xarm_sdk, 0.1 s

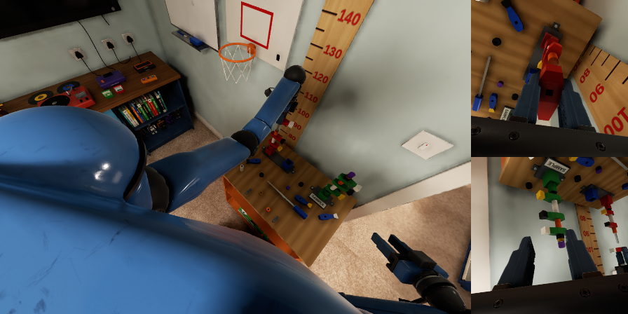R 353 -365 1028, 71 29 -64, -38 93 0, 42. L 697 103 1032, 4 -1 -100, 99 -9 4, 27. Base. Camera 91 32 1593, 47 25 -85, 47 -88 0
right.set_servo_cartesian([353.2, -364.9, 1028.1, -179.9, 50.2, -157.9])
right.set_gripper_position(380)
left.set_servo_cartesian([696.6, 102.5, 1031.9, 177.6, 0.1, 84.6])
left.set_gripper_position(244)
base.move(0.0, 0.0, 0.0)

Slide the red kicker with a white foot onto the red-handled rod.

right.set_servo_cartesian([353.0, -364.8, 1028.1, -179.9, 50.2, -157.9])
left.set_servo_cartesian([702.9, 104.4, 1034.6, 179.1, -0.1, 76.1])
left.set_gripper_position(2)
